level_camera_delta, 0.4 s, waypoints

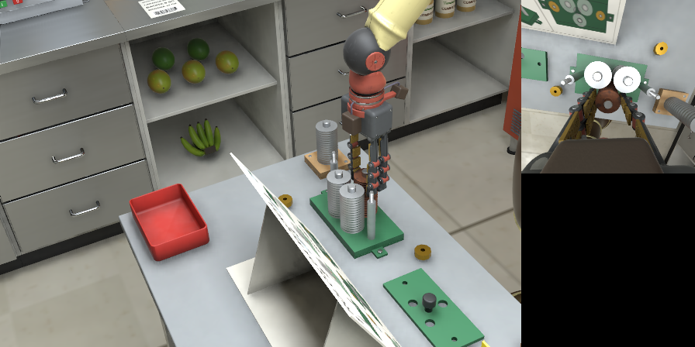R 133 861 1105, 0 100 0, -58 0 81, 47. Base. Camera 968, -5 60 80, 100 9 0

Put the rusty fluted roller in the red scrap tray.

R501344499499500500484 B500499500
